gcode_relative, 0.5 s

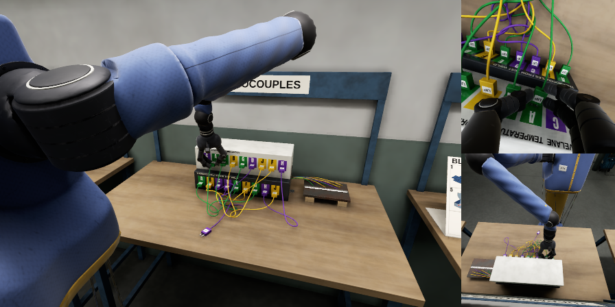R 822 -155 162, 34 1 -94, -22 97 -7, 16, tips 0 -19 175, 15 19 177, -15 19 177. Base. Camera -222 -562 667, 88 27 -38, 29 -96 -2

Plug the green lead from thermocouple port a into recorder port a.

G91 G1 X0.3 Y-3.6 Z2.9 A0.0 B4.0 C4.3 S0.8
